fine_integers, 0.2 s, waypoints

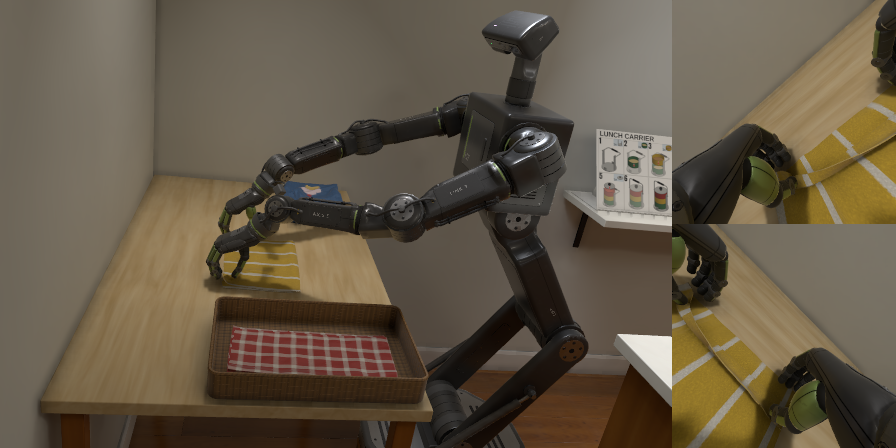R 679 -134 28, -1 -1 -100, 98 18 -1, 31, tips 15 24 124, 21 70 125, 4 70 125, -12 71 122, -28 72 110. L 698 77 22, 7 -1 -100, -100 7 -7, 22, tips 15 -29 124, 21 -66 125, 4 -65 125, -12 -66 122, -28 -68 109. Base. Camera 668 1410 722, -15 -91 -38, -98 11 13
67924,-13374,2753,-20097,-24112,192,3122,1521,2361,12440,2062,6956,12488,413,7011,12525,-1216,7082,12176,-2770,7231,10953,69823,7670,2177,-21109,22623,-798,2196,1539,-2857,12377,2108,-6572,12486,394,-6535,12508,-1248,-6599,12171,-2773,-6792,10939,0,0,0

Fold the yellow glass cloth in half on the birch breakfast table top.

67912,-13362,2760,-20100,-24112,196,3123,1534,2331,12445,2059,6963,12485,417,6978,12598,-1219,7076,12179,-2762,7216,10952,69614,7823,2114,-21274,22605,-550,2273,1546,-2773,12393,2106,-6605,12492,392,-6462,12446,-1246,-6637,12169,-2770,-6829,10937,-5,-1,-3
